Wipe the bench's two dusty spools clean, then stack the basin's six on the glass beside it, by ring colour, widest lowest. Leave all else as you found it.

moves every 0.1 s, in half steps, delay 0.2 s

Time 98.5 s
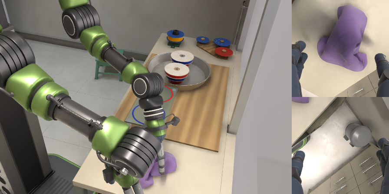C538 R494660350508600495559491420126t500425646i512574647m488574647e426578379 L512676404499600500537501407126t500574646i512428647m488428647e447600481

L522474603500488500500
L527478623500484500500
L530480635500482500500
L531484638500482500500
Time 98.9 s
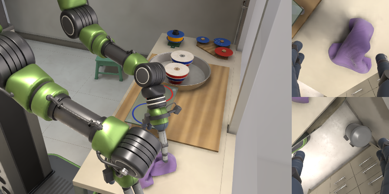C538 R494660350508600495559491420126t500425646i512574647m488574647e426578379 L515672414499600500541500409126t500575646i512426647m488426647e444602487

L530486641502482499500
L530488641502482499500
L530488641502482499500
L532488640502482499500
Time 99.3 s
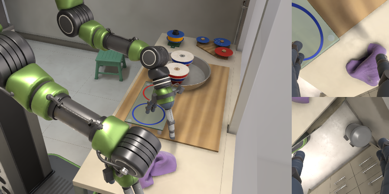C538 R494660351508600495559491420126t500425646i512574647m488574647e426578379 L521669439499600500551500414126t500575646i512426647m488426647e437606499

L530488641502482499500
L531488638500482500500
L529488639500482500500
L531488638502482499500
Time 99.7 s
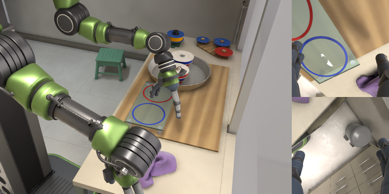C538 R494660351508600495559491420126t500425646i512574647m488574647e426578379 L525668459500600500559500419126t500575646i512426647m488426647e434607503

L530488641502482499500
L530488641502482499500
L532488640502482499500
L531488638502482499500
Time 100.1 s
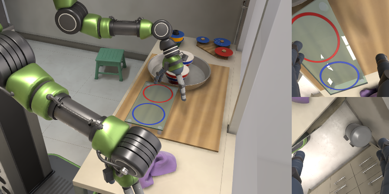C538 R494660351508600495559491420126t500425646i512574647m488574647e426578379 L531666481500600500567500425126t500575646i512426647m488426647e433607506

L531488638502482499500
L528490635501482502500
L525492623500484500500
L521496608500486500500
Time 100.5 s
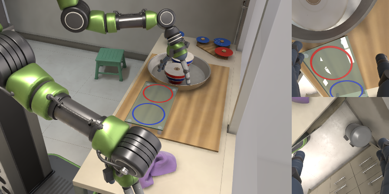C538 R494660351508600495559491420126t500425646i512574647m488574647e426578379 L536664504500600500574500433126t500575646i512426647m488426647e437606510

L517502580502490499500
L511506554
L506504530
L501502513502498499500
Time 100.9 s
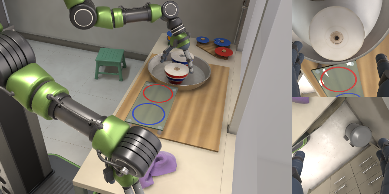C538 R494660351508600494559491420126t500425646i512574647m488574647e426578379 L541664524499600499580500439126t500575646i512426647m488426647e443605514

hold
hold
hold
hold
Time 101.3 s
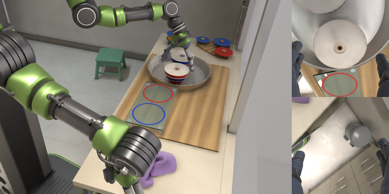C538 R494660351508600494559491420126t500425646i512574647m488574647e426578379 L542665526500600500580500440126t500575646i512426647m488426647e444604515

hold
hold
L497498497
hold
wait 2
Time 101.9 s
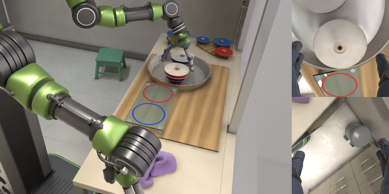C538 R494660351508600494559491420126t500425646i512574647m488574647e426578379 L542665526500600500580500440126t500575646i512426647m488426647e444604515

hold
L497508499
L497520499
L497534499
L497542499
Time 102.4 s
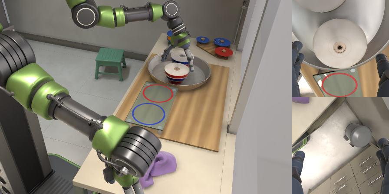C538 R494660351508600494559491420126t500425646i512574647m488574647e426578379 L542666526500600500580500440126t500575646i512426647m488426647e444604515

L497540499
L497530499
L497518499
hold
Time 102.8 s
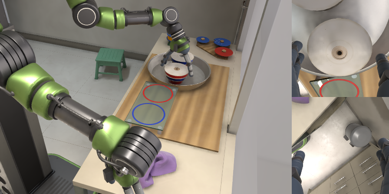C538 R494660351508600494559491420126t500425646i512574647m488574647e426578379 L541672526499600500580500440126t500575646i512426647m488426647e444604515

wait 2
Lt500496500i500504500m500504500
Lt500488500i500512500m500512500
Li500512500
Lt500490499i500510499m500510499
